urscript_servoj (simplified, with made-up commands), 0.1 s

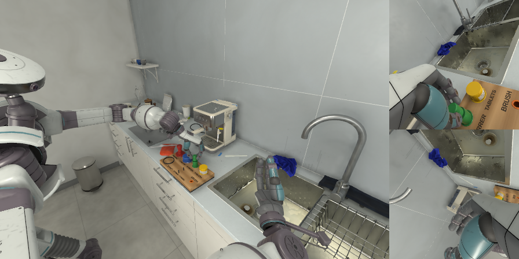R joints 115 91 -111 89 25 54 -117, 682 -590 325, 52 48 70, 47 53 -71, 36, tips 21 30 153, 34 86 155, 9 86 155. L joints 98 22 -82 101 51 -68 46, 719 -147 106, 1 0 -100, -82 57 -1, 15, tips 22 -40 153, 34 -76 154, 9 -76 154. Torso joints 488. Base. Camera 217 -811 696, 55 71 -45, 77 -63 -5
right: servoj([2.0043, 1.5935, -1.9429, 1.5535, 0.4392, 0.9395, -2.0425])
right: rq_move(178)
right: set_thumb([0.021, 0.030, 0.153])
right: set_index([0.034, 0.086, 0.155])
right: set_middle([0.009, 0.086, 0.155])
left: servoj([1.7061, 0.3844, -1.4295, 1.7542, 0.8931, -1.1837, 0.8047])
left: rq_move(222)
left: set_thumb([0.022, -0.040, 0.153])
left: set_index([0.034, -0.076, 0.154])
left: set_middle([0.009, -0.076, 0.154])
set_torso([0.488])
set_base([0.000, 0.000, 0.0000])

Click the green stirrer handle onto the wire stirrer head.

left: servoj([1.7023, 0.3844, -1.4308, 1.7534, 0.8890, -1.1813, 0.8050])
left: rq_move(255)
left: set_thumb([0.027, -0.081, 0.134])
left: set_index([0.031, -0.054, 0.145])
left: set_middle([0.008, -0.056, 0.143])
set_base([0.000, 0.000, 0.0003])
